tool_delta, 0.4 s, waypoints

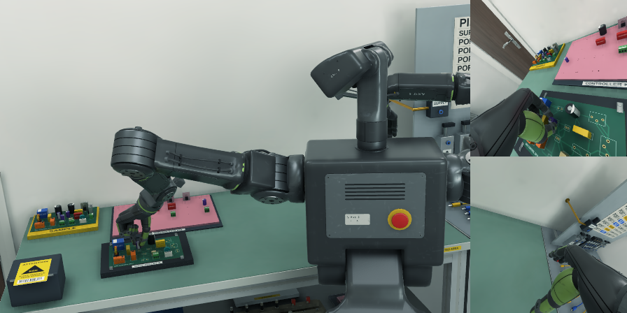R 374 506 1625, 0 100 0, 40 0 92, 96, tips 15 -12 123, 21 106 124, 4 106 125, -13 107 122, -28 104 102. L -317 695 1478, -7 100 5, 85 8 -52, 1, tips 15 -35 124, 16 -58 126, 7 -44 68, -10 -41 61, -21 -40 55. Base. Camera 1559, -2 30 95, 100 7 0

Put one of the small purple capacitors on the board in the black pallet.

R500500500500500500500 L500501504500500500499t501496499i500504498m500500500r500500500l500500500 B500500500
